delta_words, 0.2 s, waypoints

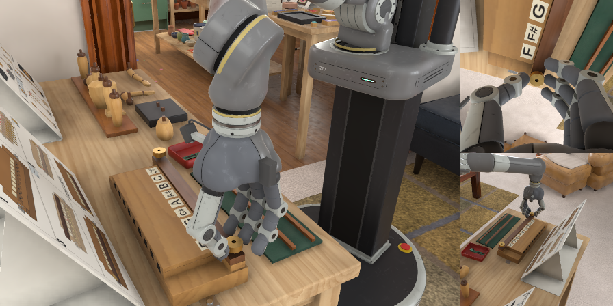R 10 396 473, 0 100 0, 73 0 68, 24, tips 0 -25 176, 30 21 178, 0 23 178, -30 21 178. Camera 476, 1 48 88, 100 -1 0

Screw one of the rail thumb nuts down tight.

R up 1 away 1 cw 2 close 15t500504499i500498499m500498500r500498499
